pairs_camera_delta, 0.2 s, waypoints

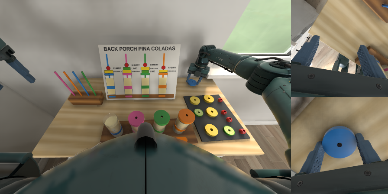R 326 -106 672, 0 64 77, 90 33 -28, 58. L -412 -47 303, -1 65 76, 90 -32 28, 72. Base. Head 0 50. Camera 471, 0 -64 -77

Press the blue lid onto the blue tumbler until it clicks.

R: position x=-30 y=-54 z=-111 rotation rx=-0.1 ry=-0.3 rz=-0.4 grip=-10 | L: position x=-1 y=+0 z=+0 rotation rx=+0.7 ry=+0.1 rz=-0.1 | base forward=+1 left=+0 turn_left=+0.0
